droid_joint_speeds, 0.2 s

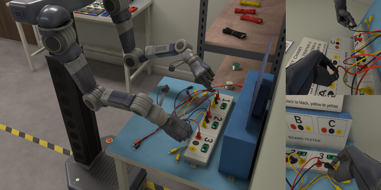R joints -13 24 28 86 18 -68 5, 592 -166 90, 13 50 -85, 98 -21 2, 1, tips 16 35 124, 16 57 126, 6 45 63, -10 43 56, -22 41 51. L joints -4 20 2 90 42 -52 -83, 612 78 151, 71 -5 -70, -31 87 -38, 0, tips 16 -37 124, 16 -57 126, 7 -45 63, -10 -43 56, -22 -42 51. Torso joints 613. Base. Camera 850 -964 896, -39 70 -59, 89 45 -5

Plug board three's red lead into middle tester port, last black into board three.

[0.05, 0.16, 0.13, -0.37, 0.42, 0.18, 0.05, 1.00, 0.000, 0.000, 0.000, 0.000, 0.000, 0.000, 0.000, 0.000, 0.000, 0.000, 0.000, 0.000, 0.000, 0.000, 0.000, 0.19, 0.61, -0.05, -0.97, 0.98, -0.30, -1.09, 1.00, -0.001, 0.023, 0.010, -0.002, -0.020, 0.010, 0.000, 0.000, 0.000, 0.000, 0.000, 0.000, 0.000, 0.000, 0.000, 0.000, 0.000, 0.000, 0.00]
